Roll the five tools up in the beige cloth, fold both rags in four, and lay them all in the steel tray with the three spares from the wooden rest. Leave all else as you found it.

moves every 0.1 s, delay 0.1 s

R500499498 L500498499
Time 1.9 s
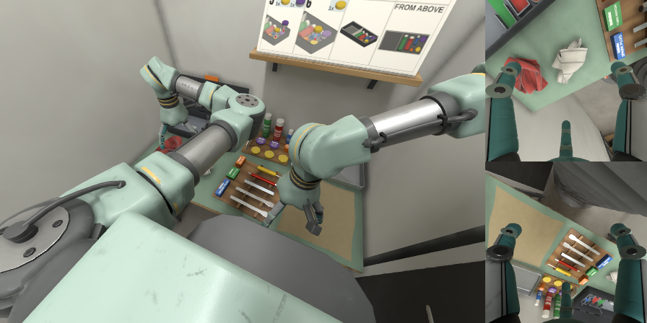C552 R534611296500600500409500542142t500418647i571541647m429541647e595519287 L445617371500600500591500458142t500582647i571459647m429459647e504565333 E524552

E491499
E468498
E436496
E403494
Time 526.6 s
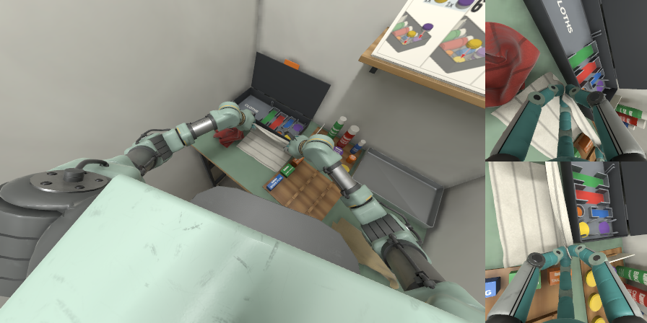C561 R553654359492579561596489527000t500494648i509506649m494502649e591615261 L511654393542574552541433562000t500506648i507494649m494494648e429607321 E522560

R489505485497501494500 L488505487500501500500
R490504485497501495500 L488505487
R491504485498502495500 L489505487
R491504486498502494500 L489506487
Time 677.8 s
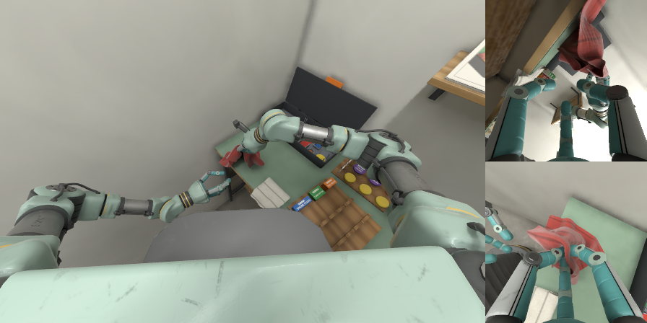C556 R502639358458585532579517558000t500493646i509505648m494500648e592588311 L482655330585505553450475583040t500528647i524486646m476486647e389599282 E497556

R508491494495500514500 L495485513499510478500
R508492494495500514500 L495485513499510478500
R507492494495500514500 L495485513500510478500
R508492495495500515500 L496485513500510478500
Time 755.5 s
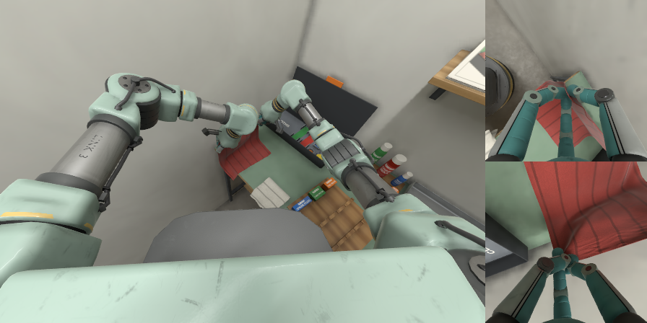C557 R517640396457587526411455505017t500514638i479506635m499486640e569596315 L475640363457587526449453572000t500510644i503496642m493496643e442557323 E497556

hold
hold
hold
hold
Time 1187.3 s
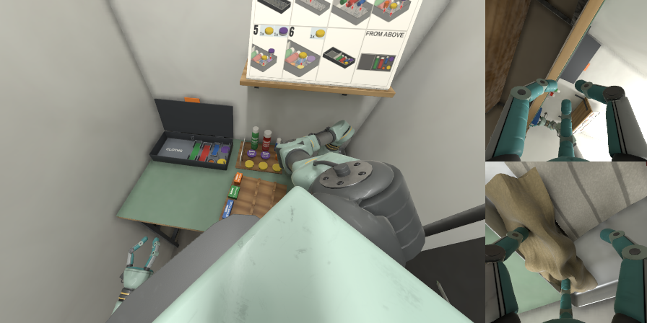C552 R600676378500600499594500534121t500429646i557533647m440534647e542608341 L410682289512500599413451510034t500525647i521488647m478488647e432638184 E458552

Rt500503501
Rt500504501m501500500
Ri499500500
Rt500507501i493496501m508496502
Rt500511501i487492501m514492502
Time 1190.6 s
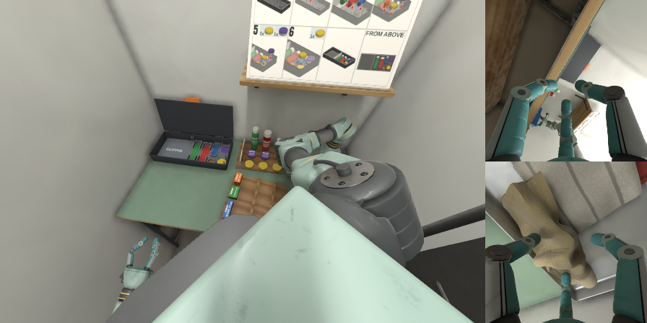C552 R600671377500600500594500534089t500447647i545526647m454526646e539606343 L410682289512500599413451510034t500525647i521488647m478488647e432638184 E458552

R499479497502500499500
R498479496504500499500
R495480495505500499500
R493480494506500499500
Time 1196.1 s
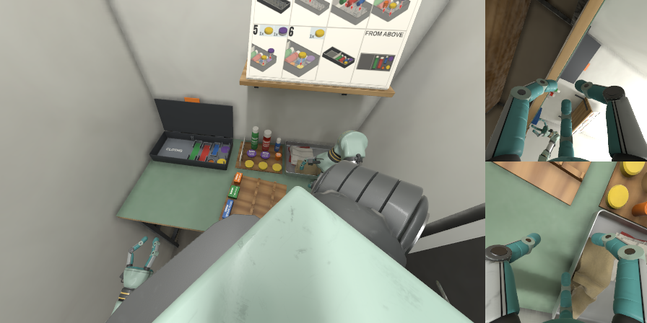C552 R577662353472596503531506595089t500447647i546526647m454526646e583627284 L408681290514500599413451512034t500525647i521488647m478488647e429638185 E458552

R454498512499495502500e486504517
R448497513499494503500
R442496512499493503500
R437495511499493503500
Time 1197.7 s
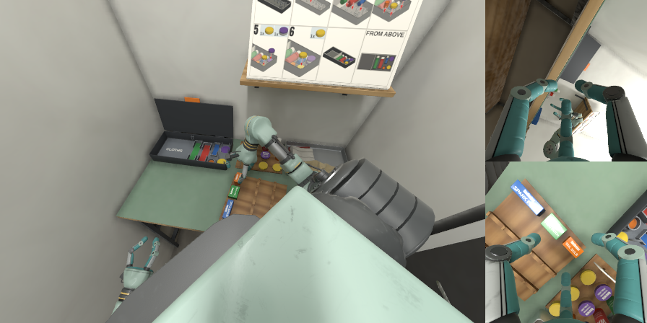C552 R494653354472595488493511599089t500447647i546526647m454526646e560624316 L409681290514500599413451512034t500525647i521488647m478488647e430638184 E458552

R459493467500491494500e479485527
R466496465501492493500e480485525
R473498465501493492500e481484524
R480500466502493492500e483483523
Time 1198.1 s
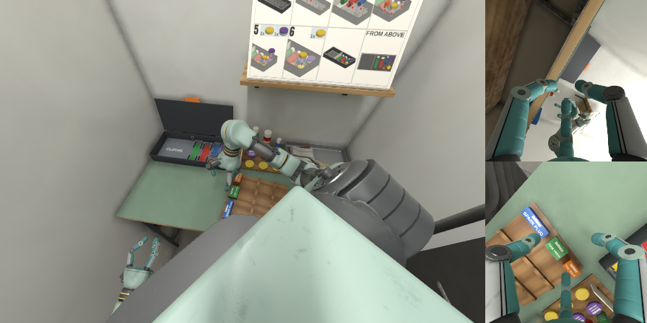C552 R481652343481597486484511598089t500447647i546526647m454526646e554620325 L409681290514500599413451512034t500525647i521488647m478488647e430638184 E458552

R486502468502494492500e484483521
R491503470502494491500e485483520
R497505473502495491500e486483518
R502506475502496491500e488484517
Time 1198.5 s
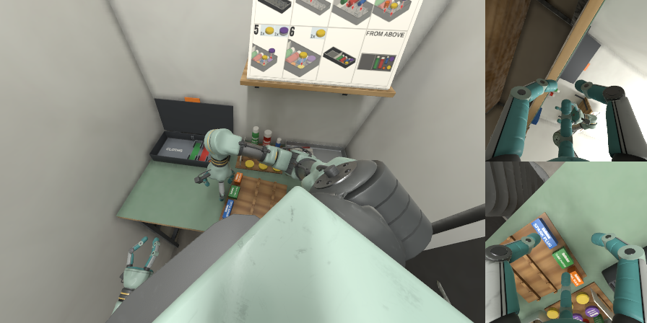C552 R476653333492599487478511597089t500447647i546526647m454526646e549614333 L409681290514500599413451512034t500525647i521488647m478488647e430638184 E458552

R506506477503497491500e490485515
R509507480503498491500e491485514
R511506483503498491500e491485513
R512506486503499492500e493486512
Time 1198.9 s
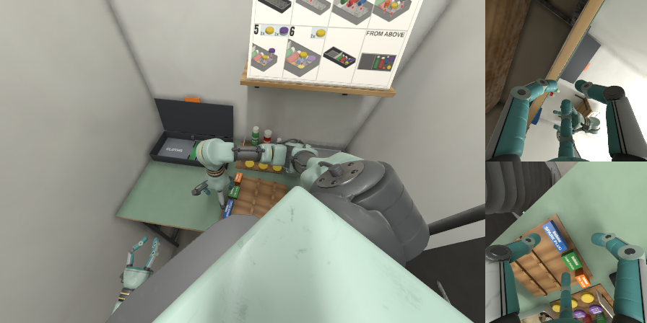C552 R478655326502599490476510597089t500447647i546526647m454526646e546609338 L409681290514500599413451512034t500525647i521488647m478488647e430638184 E458552

R513506488503499492500e494488510
R513505490502499493500e495489509
R513504492502499494500e495489508
R511503493502500495500e496491506
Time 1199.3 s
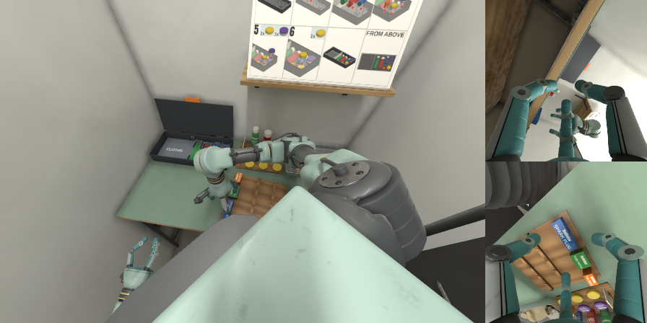C552 R483658322512599493476509597089t500447647i546526647m454526646e544604342 L409681290514500599413451512034t500525647i521488647m478488647e430638184 E458552

R510503495502500496500e497493505
R508502496501500497500
R506501497501500498500
hold
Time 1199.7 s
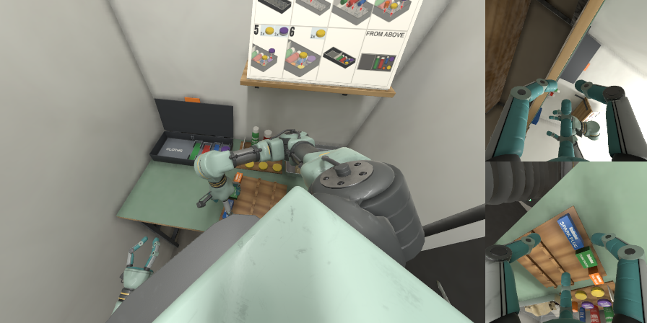C552 R485659321516599495476509597089t500447647i546526647m454526646e543602343 L409681290514500599413451512034t500525647i521488647m478488647e430638184 E458552

R502499499500500499500
R501499499
hold
hold
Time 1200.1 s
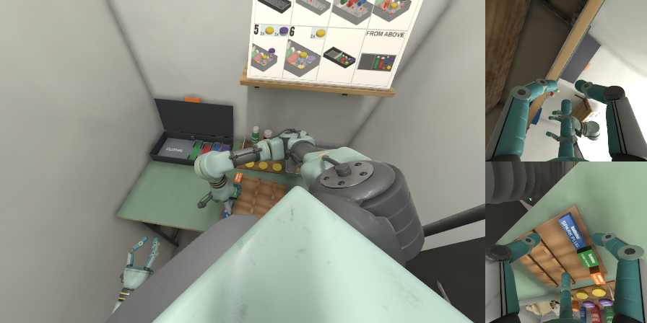C552 R486659321517598495476509597089t500447647i546526647m454526646e543602344 L409681290514500599413451512034t500525647i521488647m478488647e430638184 E458552

R500504499t500505500i496498500m505498500
R500508499t500512500i490494500m511494500
R500512499t500512500i490494500
R500513499t500511500i490494500m510494500
R500513500t500507499i491495498m509495499
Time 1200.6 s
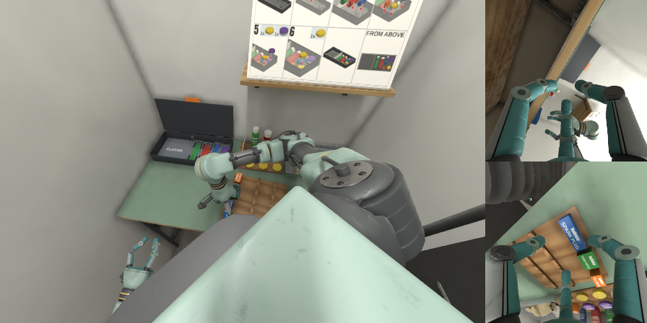C552 R486661321517598495476509597071t500457647i539522647m462522646e543603343 L409681290514500599413451512034t500525647i521488647m478488647e430638184 E458552

R500513500t500503500i497499500m502499500
R500513499t500507499i491495498m509495498
R500512499t500500501i500500501m500500501
R500512499t500499500
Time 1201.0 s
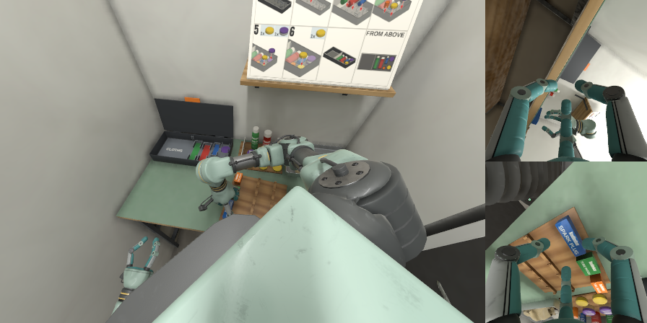C552 R485666321517598495476509597056t500464646i531518646m469518646e544606341 L409681290514500599413451512034t500525647i521488647m478488647e430638184 E458552

R500511499
R501511499i502501500m498501500
R501510499
R501510499
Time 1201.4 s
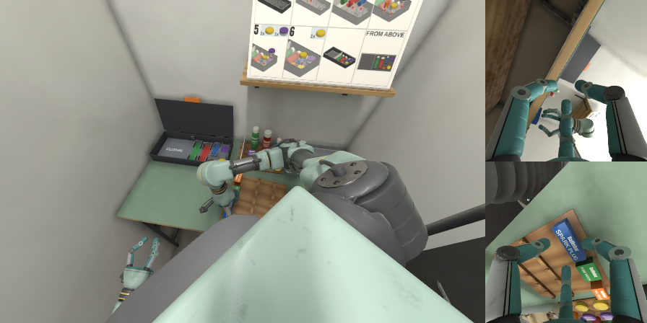C552 R485670321517598495476509597057t500463646i531518647m469518647e544608339 L409681290514500599413451512034t500525647i521488647m478488647e430638184 E458552

R501509499
R502509499
R502509499
R502509499
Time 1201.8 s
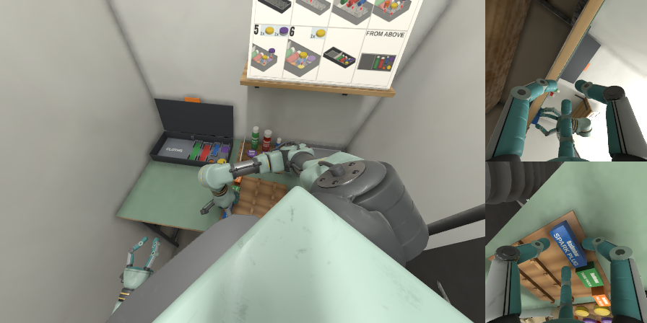C552 R486674321517598495476509597058t500463646i532518646m468518647e544610337 L409681290514500599413451512034t500525647i521488647m478488647e430638184 E458552

R502508499
Re501506494
R501502499
hold
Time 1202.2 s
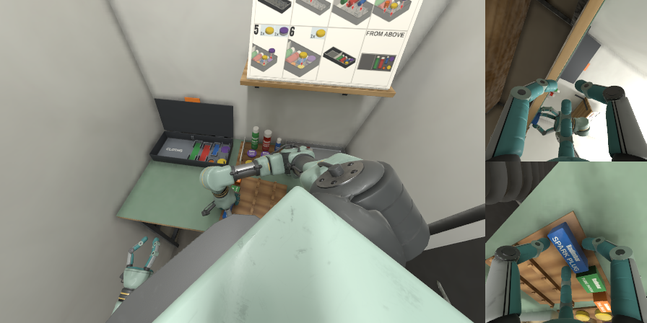C552 R486677321517598495476509597058t500463646i532518646m468518647e545612335 L409681290514500599413451512034t500525647i521488647m478488647e430638184 E458552

hold
hold
Rt500501500i498499500m502499500
R500499499t500505499i493496498m507496498
Rt500501500i498499500m502499500
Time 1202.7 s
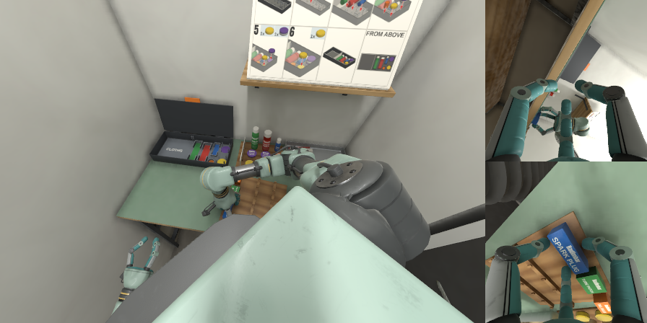C552 R486677321517598495476509597056t500463646i531518646m469518647e545613335 L409681290514500599413451512034t500525647i521488647m478488647e430638184 E458552

Rt500505499i493496498m507496498
R500499500t500499501i501501501m499500501
Rt500503499i496498499m504498499
Rt500501501i501501501m499501501
R500499499t500503500i497498500m503498500
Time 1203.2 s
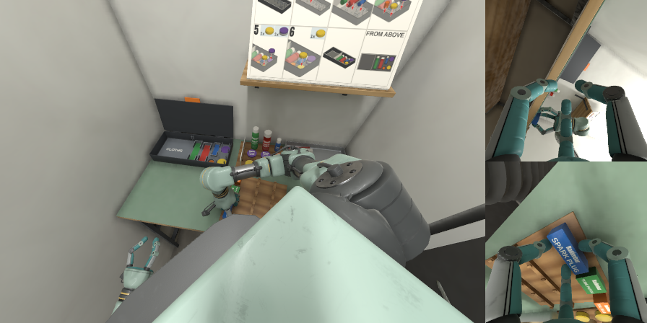C552 R486677321517598495476509597046t500467646i526515646m474515646e545613335 L409681290514500599413451512034t500525647i521488647m478488647e430638184 E458552

Rt500501501i500500501m500500501
R500500499t500501500i498499500m502499500
Rt500506499i493496498m507496498
Rt500502500i498499500m502499500
Rt500506498i494496498m506496498
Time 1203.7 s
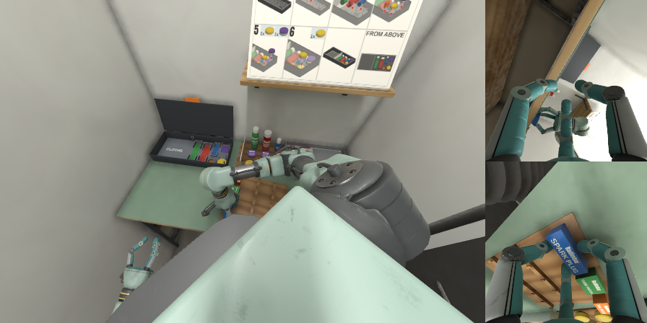C552 R486678321517598495476509597038t500471646i523513646m477513646e545613335 L409681290514500599413451512034t500525647i521488647m478488647e430638184 E458552

Rt500501501i502501501m498502501
R500499500t500503499i497498499m503498499
Rt500506498i491495497m508496497
Rt500509497i487492495m513493495
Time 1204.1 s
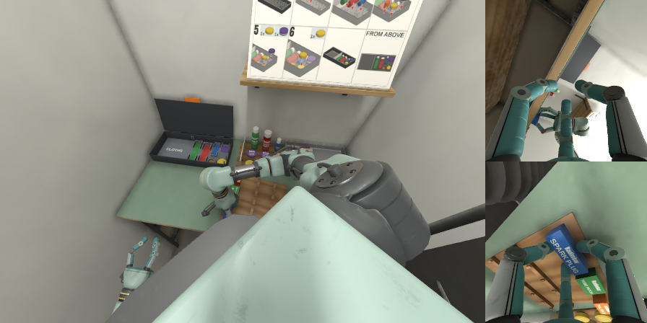C552 R486678321517598495476509597037t500473646i523513646m478512646e545613334 L409681290514500599413451512034t500525647i521488647m478488647e430638184 E458552

Rt500508497i488493495
Rt500508497i487493495
Ri486493495m510497497
Rt500507498m509498497
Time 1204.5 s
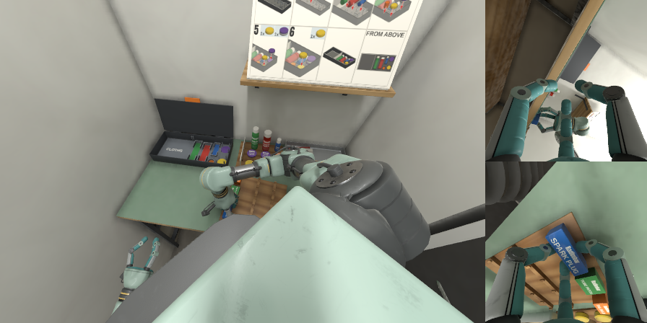C552 R486678321517598495476509597029t500477645i522512646m482508644e545613334 L409681290514500599413451512034t500525647i521488647m478488647e430638184 E458552

Ri486492494
hold
Rm509499497
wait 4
R501500500
hold
Ri486491494m509500497
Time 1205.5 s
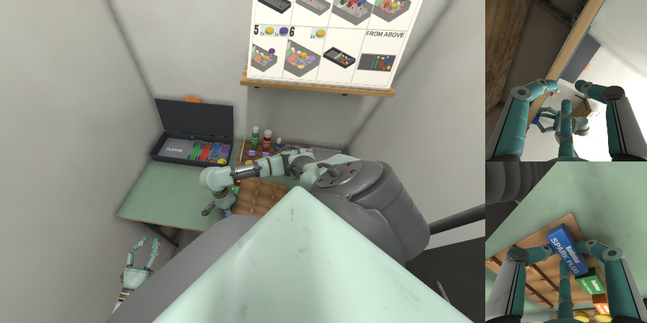C552 R486678321517598495476509597028t500478645i522513646m482507644e545613335 L409681290514500599413451512034t500525647i521488647m478488647e430638184 E458552

hold
hold
R501496499
R501492499m510501497
R501488499
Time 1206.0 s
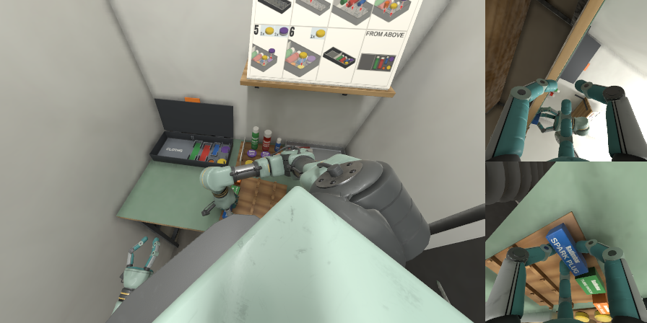C552 R486678321517598495476509597028t500478645i523512646m483507644e545613335 L409681290514500599413451512034t500525647i521488647m478488647e430638184 E458552

R501486499
R501486499i486493494m508497497
R501486499
R501486499
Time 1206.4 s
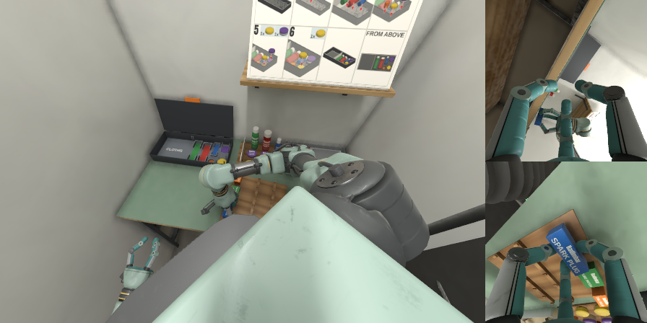C552 R486674321517598495476509597028t500478645i523513646m483508644e545611336 L409681290514500599413451512034t500525647i521488647m478488647e430638184 E458552

R502486499i486492494
R503487499500500501500
R505487500501499502500m508499497
R507487500
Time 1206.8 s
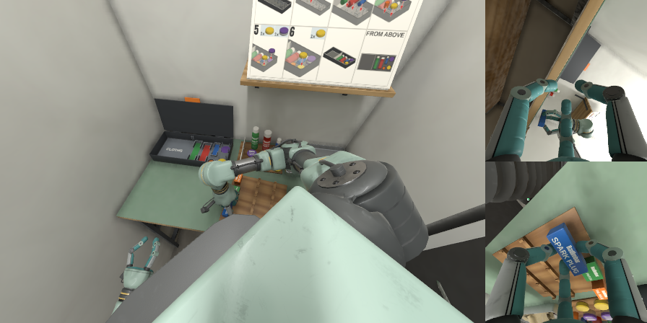C552 R487670321516599495476509597027t500479645i523513646m483506644e545608338 L409681290514500599413451512034t500525647i521488647m478488647e430638184 E458552

R510487501501499503500m509500497
R513488502501500503500
R516488503501500503500
R519488504501500503500
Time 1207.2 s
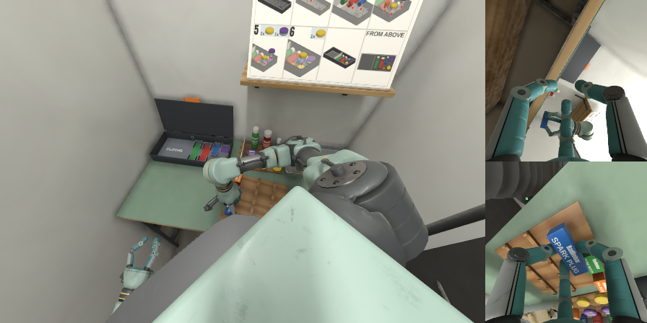C552 R490666322513599497475507597027t500479645i523513646m483507644e549606340 L409681290514500599413451512034t500525647i521488647m478488647e430638184 E458552

R521487504500500503500
R522488504500500503500
R524488505501499503500e530490499
R525488505501499503500
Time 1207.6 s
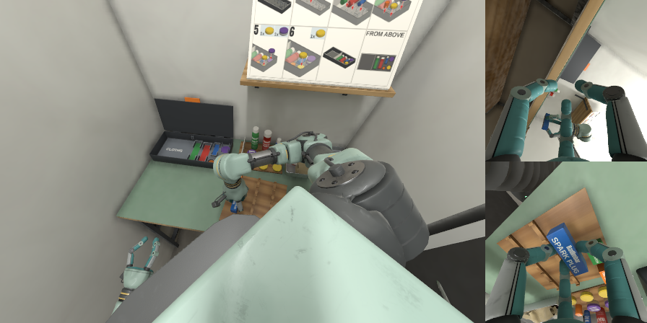C552 R497662324509600497475505597027t500479645i523513646m483507644e560601340 L409681290514500599413451512034t500525647i521488647m478488647e430638184 E458552

R526489505
R519491503501500502500m509500497
hold
hold
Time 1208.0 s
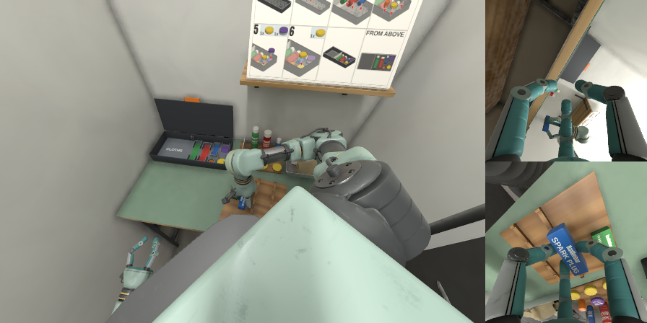C552 R503659325507600498474504597027t500479645i523513646m483507644e567598340 L409681290514500599413451512034t500525647i521488647m478488647e429638184 E458552

hold
Rm509501497
hold
hold
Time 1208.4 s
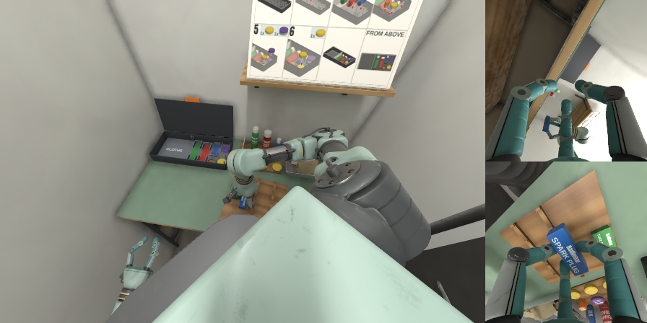C552 R504659325507600498474503597027t500479645i523513646m483507644e568597340 L409681290514500599413451512034t500525647i521488647m478488647e430638184 E458552

hold
R500498499 L500501499
Re499503503 L500506499e499507502
Re498506505 L500511499e499513501
Re498508507 L500516499e500519500
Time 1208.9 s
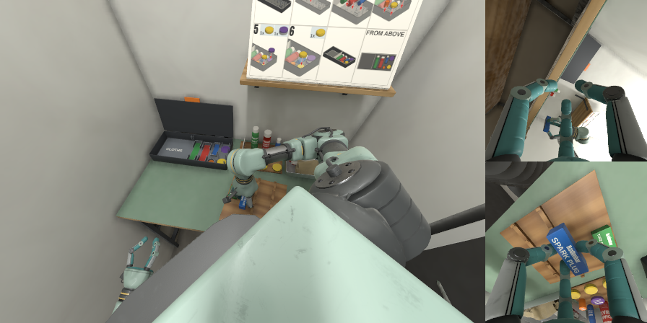C552 R504659325507600498474503597027t500479645i523513646m483507644e568597340 L408682290514500599413451512034t500525647i521488647m478488647e429638185 E458552

Re498509508 L501517499e500520500
R501498499e498508508 L500516499e499519500
Re498506506 L501512499e499515500
L500507499
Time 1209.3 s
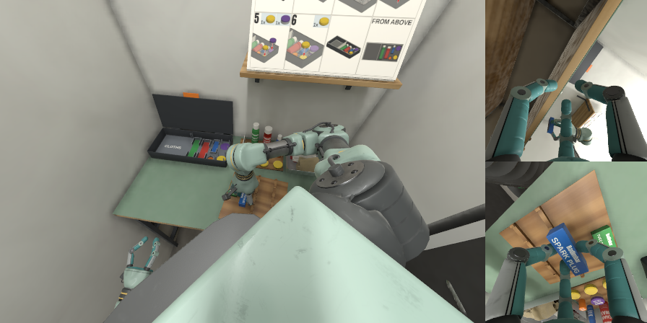C552 R503654327507600499472503596027t500479645i523513646m483507644e567596345 L409684289511500599413451510034t500525647i521488647m478488647e432640184 E458552

hold
hold
R500499499
hold
hold
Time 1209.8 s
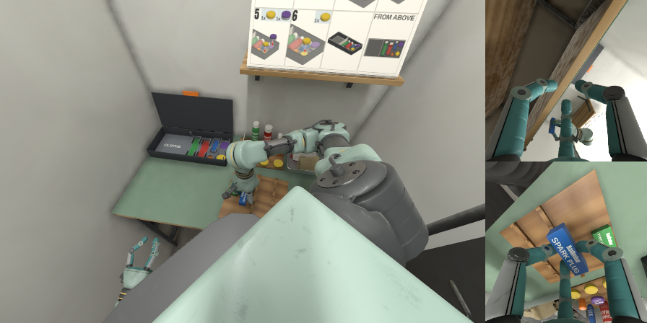C552 R506651326507600499472503596027t500479645i523513646m483507644e569593345 L411682288511500599413451510034t500525647i521488647m478488647e435639183 E458552

hold
R499499501
R497498506500499500500
R495498512500498500500e496504499
R493497519500497500500e495507498
R492496525501497499500e494510497
